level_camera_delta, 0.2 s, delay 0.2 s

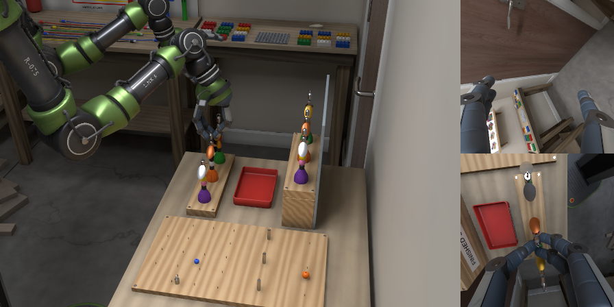R -54 673 1168, -7 100 1, -97 -7 23, 0, tips 0 -10 146, 12 11 148, -12 3 144. L -81 600 1487, 76 56 33, -52 83 -22, 126, tips 0 75 145, 12 -74 147, -12 -74 147. Base. Camera 826, -1 53 85, 100 1 0

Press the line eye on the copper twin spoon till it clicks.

R499498500500500500515t500491499i500506499m500510501 L500500500 B500500500
